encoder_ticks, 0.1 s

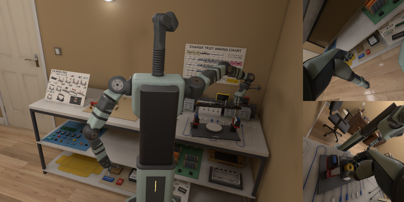R joints 116 45 -28 45 42 -103 137, 310 -601 1009, 0 0 -100, -58 81 0, 20, tips 13 23 104, 20 55 105, 6 56 105, -9 36 47. L joints 155 146 -44 64 -26 -1 -131, 167 303 528, 1 -2 -100, -100 0 -1, 81, tips 13 10 103, 18 -89 104, 3 -90 105, -11 -90 102. Torso joints 783. Base. Camera -1050 79 1620, 91 -4 -40, -3 -100 3
3364,2560,1733,2564,2522,874,3606,20,13,23,104,20,55,105,6,56,105,-9,36,47,3806,3711,1543,2781,1754,2032,562,81,13,10,103,18,-89,104,3,-90,105,-11,-90,102,783,0,0,2048

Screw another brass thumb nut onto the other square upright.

3371,2556,1730,2574,2522,887,3594,6,14,31,102,19,51,104,6,53,104,-9,36,47,3806,3711,1542,2782,1753,2032,561,81,13,10,103,18,-89,104,3,-89,105,-11,-90,102,783,0,0,2048
